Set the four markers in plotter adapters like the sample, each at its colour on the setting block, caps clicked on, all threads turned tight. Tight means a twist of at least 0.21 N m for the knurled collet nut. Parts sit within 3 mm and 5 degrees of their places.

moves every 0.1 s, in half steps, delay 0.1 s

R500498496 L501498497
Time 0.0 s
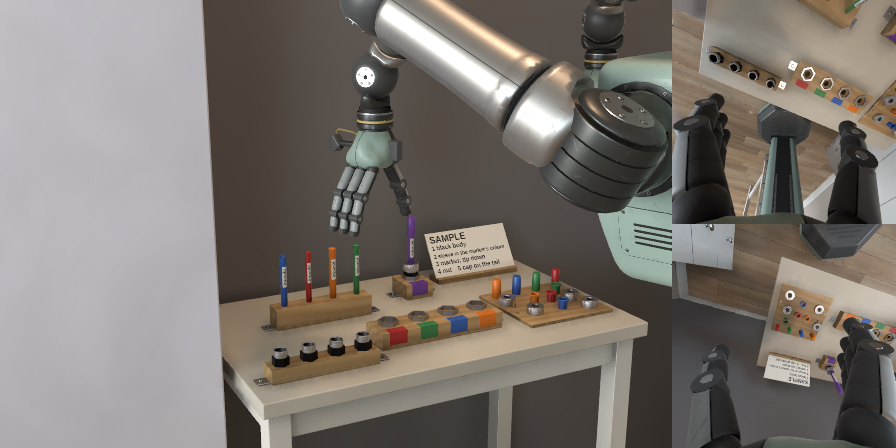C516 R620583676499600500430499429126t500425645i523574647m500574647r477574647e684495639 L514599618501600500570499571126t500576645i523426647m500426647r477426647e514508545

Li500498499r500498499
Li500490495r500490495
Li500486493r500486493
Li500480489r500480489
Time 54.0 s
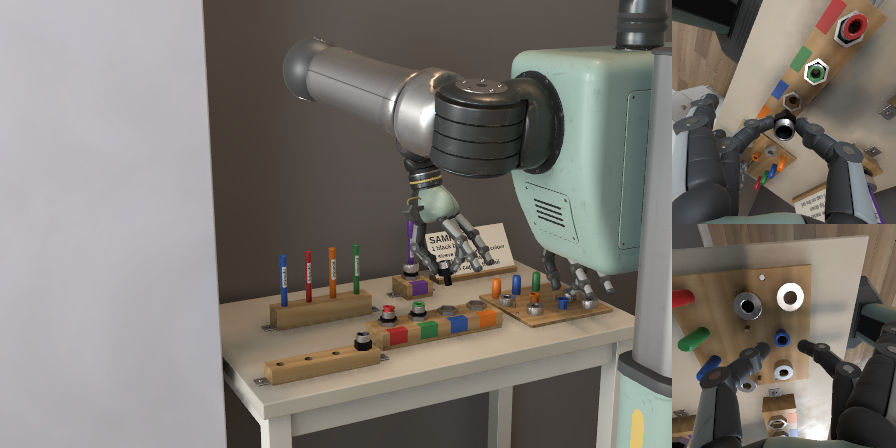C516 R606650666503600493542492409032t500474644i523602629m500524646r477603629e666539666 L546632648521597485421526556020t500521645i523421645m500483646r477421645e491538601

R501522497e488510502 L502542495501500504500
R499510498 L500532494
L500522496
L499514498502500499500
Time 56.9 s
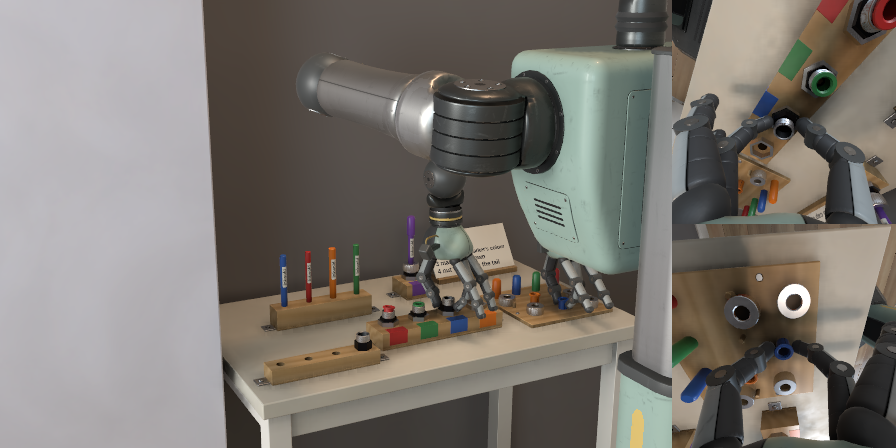C516 R606655666503600493542492409018t500481644i523602629m500516646r477603629e664541667 L548648647504600497418505558027t500524645i523421645m500479647r477421645e496543605

R494460496m500495500 L495474493t500502500i500486492r500486492
R474444489t500502499i500499501m500495498r500499501 L479458480i500487491m500499500r500487491
R452440480t500506498i500496503m500489495r500494505 L460450464
R428448474t500509496i500494505m500484492 L440462446
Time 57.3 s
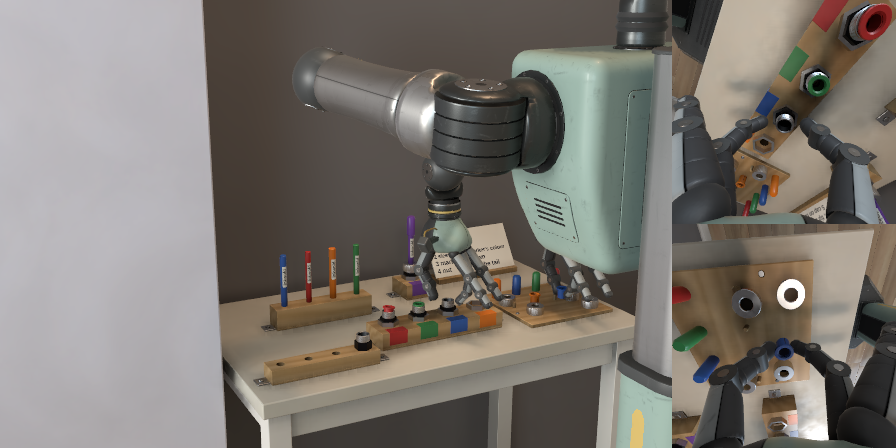C516 R604648666503600493542492409014t500483645i523602629m500514647r477603629e664537667 L546643645504600497418505558037t500528645i523404635m500474646r477404635e493540603

R413462469i500494505m500486494r500494505 L425480433499500498500i500496496r500496496
R406474468t500511496i500494505r500494505e412486500 L419494429e431490428
R403478467i500494505m500486495r500494505 L418498427497500499500i500496497r500496497e433494421
R407480465i500493505r500493505 L423502429i500498498r500498498e438498419
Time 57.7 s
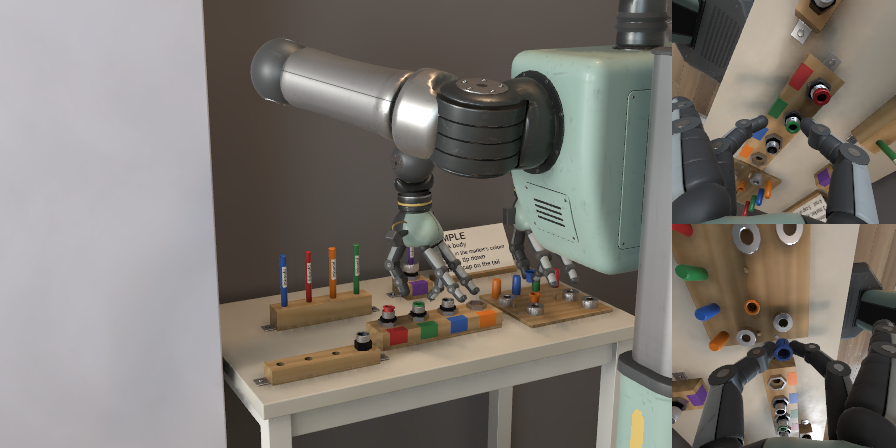C516 R586639660504600493542492409011t500483644i523596635m500513646r477596635e649533667 L531638632505600497418505558037t500528645i523401632m500474646r477401632e478536589

R405484466t500509497i500494504m500485494r500494504 L423502429499500498500i500496496r500496496e445502414
R405486466 L432504436i500498498r500498498e454504419
R408486467i500496502r500496502 L443504447497500499500
R421488473i500496502r500496502 L460502462
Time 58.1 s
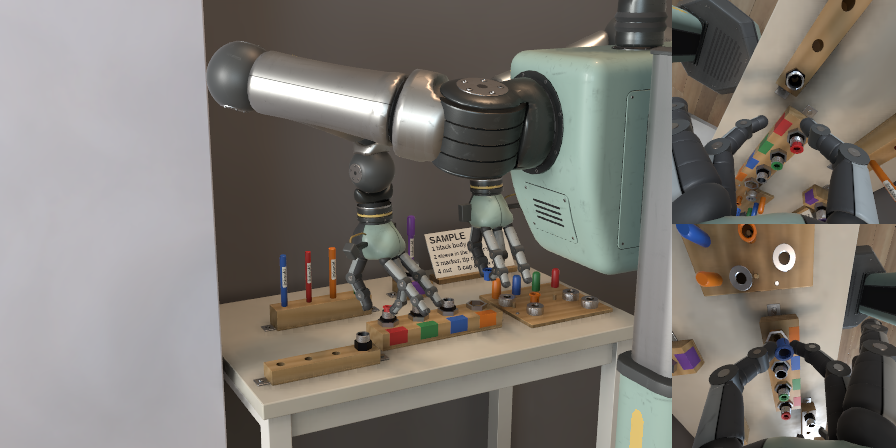C516 R565636652504600493542492409011t500484644i523589640m500513646r477589640e629532664 L514639617506600497419507558037t500528645i523398630m500474646r477398630e466536570

R435490476i500496502r500496502 L475500475
R457494482i500495502r500495502 L489500489
R474496489
R488498496i500495502r500495502 L504498499
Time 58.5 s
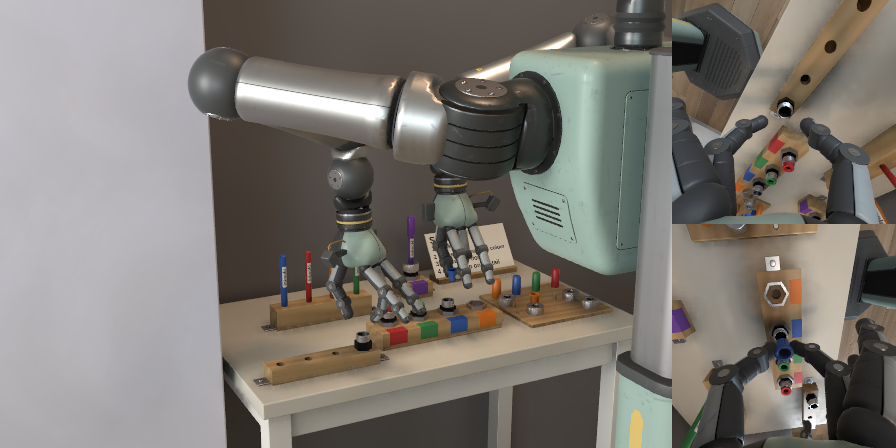C516 R550634647504600493542492409011t500484644i523584642m500513646r477584642e615533659 L507639611507600496419508558037t500528645i523397629m500474646r477397629e462537562

R497498499i500496502r500496502
hold
hold
R504498499
hold
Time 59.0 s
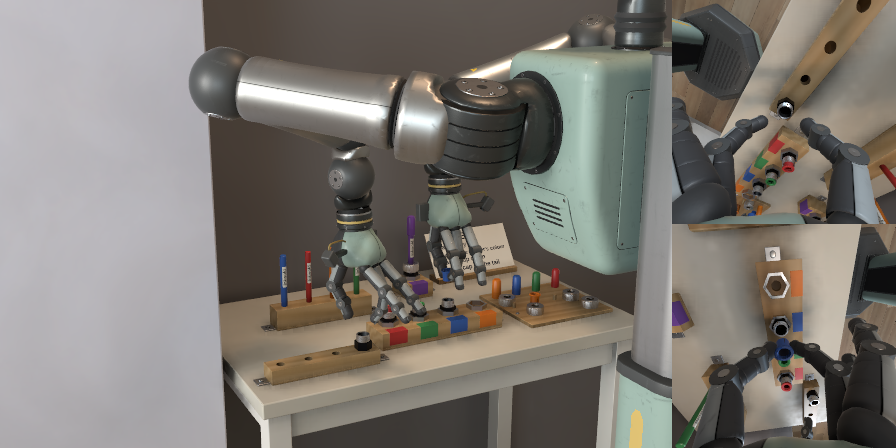C516 R548634646504600493542492409011t500484644i523578645m500513646r477578645e613533658 L507639611506600496419508558037t500528645i523397629m500474646r477397629e462537562

L503498501
L504498500
L504498500
hold
hold
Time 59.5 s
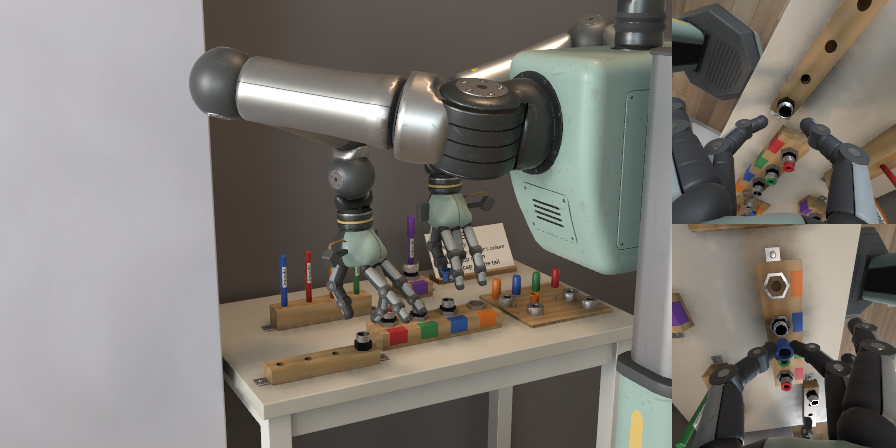C516 R548634647504600493542492409011t500484644i523578645m500513646r477578645e613533659 L508639611506600496419508558037t500528645i523397629m500474646r477397629e462537562

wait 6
R504516500495500504500 L502514499
R504532500492500507500 L501528497
R505538502494500507500 L502538499
R504536500495500504500 L504540499
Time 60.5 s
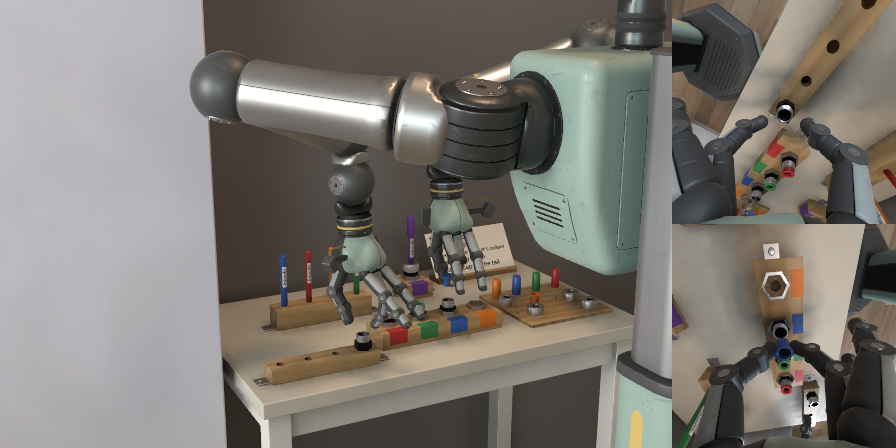C516 R548637647501599490542490410011t500484644i523578645m500513646r477578645e615536660 L508643611506600495419508558037t500528645i523397629m500474646r477397629e462539563

R502530499 L503534497
R501518497501500502500 L501522497
R503508497 L502510499
hold
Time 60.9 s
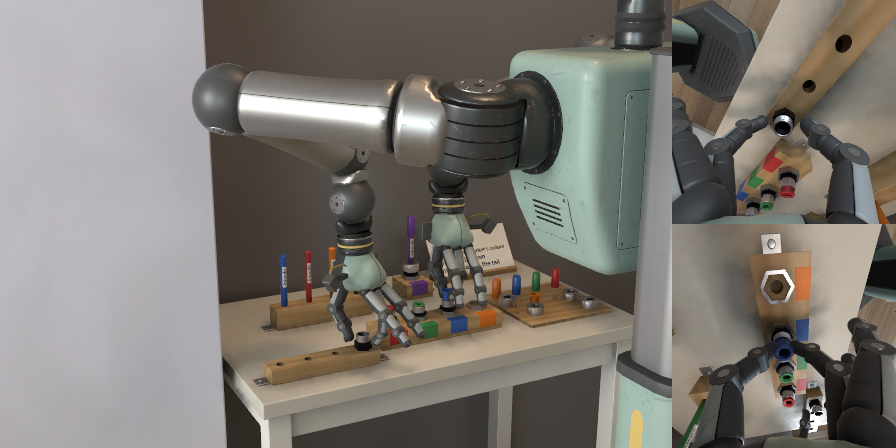C516 R548644647499599488542489410011t500484644i523578645m500513646r477578645e616541661 L508650611506600495419508558037t500528645i523397629m500474646r477397629e463543565

L502498499
hold
hold
hold
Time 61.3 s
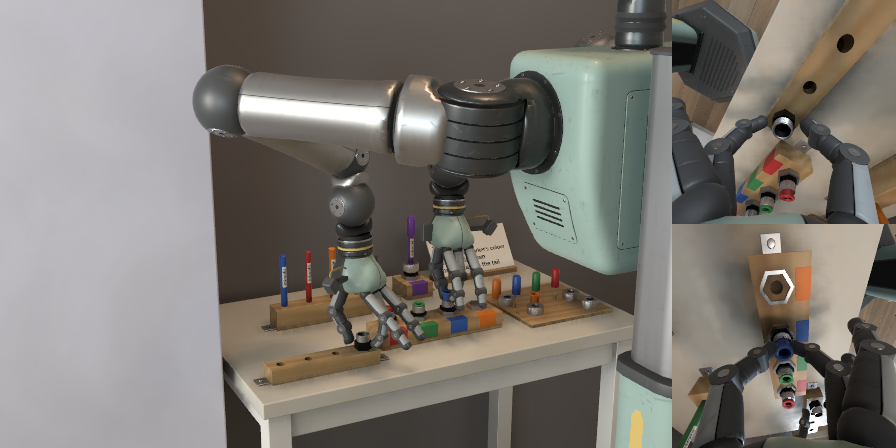C516 R548644647499599488542490410011t500484644i523578645m500513646r477578645e616541661 L508651611506600496419508558037t500528645i523397629m500474646r477397629e463543565

hold
Rt500505498m500492497 Lt500496500m500503500
R502500499t500501500m500499500 L502498499500502500500t500495500m500505500
Rt500499500m500501500 Lt500495500
Rt500499500 Lt500495500m500505500
